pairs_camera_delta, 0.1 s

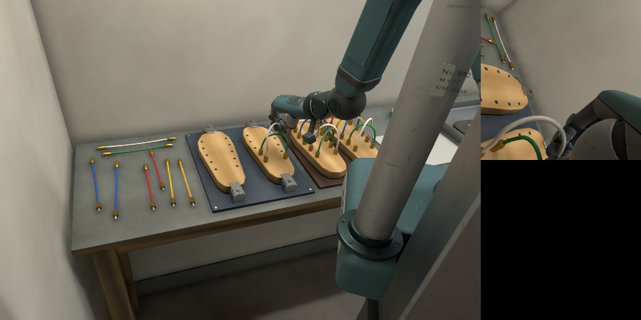R 103 -84 931, -10 48 87, -70 -65 28, 0, tips 16 39 124, 21 53 124, 4 51 122. Base. Camera 612, 6 -79 -61

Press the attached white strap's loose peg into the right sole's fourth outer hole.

position x=+0 y=+9 z=+9 rotation rx=-4.3 ry=+0.9 rz=+8.3 thumb thumb_x=+1 thumb_y=+3 thumb_z=-1 index index_x=+0 index_y=-3 index_z=-1 middle middle_x=+0 middle_y=+0 middle_z=+0 | base forward=+0 left=+0 turn_left=+0.0
